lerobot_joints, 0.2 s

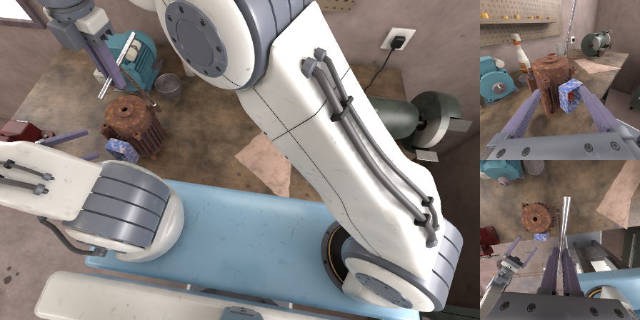R joints -63 44 52 1 83 -104, 524 291 382, -2 3 -100, -23 -97 -2, 8. L joints 86 71 87 46 90 17, 478 463 166, 67 -70 -26, -72 -69 1, 80. Torso joints 904. Camera 221 -9 726, 43 8 -90, 16 -99 -1
{"right_j1.pos": -62.9, "right_j2.pos": 43.8, "right_j3.pos": 52.4, "right_j4.pos": 1.5, "right_j5.pos": 83.4, "right_j6.pos": -104.0, "right_grip.pos": 10, "left_j1.pos": 85.6, "left_j2.pos": 71.0, "left_j3.pos": 87.4, "left_j4.pos": 46.0, "left_j5.pos": 90.3, "left_j6.pos": 17.1, "left_grip.pos": 100, "t1.pos": 903.6}

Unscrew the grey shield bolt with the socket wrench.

{"right_j1.pos": -60.6, "right_j2.pos": 40.5, "right_j3.pos": 54.6, "right_j4.pos": 5.3, "right_j5.pos": 82.1, "right_j6.pos": -94.4, "right_grip.pos": 5, "left_j1.pos": 89.0, "left_j2.pos": 65.5, "left_j3.pos": 100.3, "left_j4.pos": 50.3, "left_j5.pos": 78.8, "left_j6.pos": 14.0, "left_grip.pos": 100, "t1.pos": 903.7}
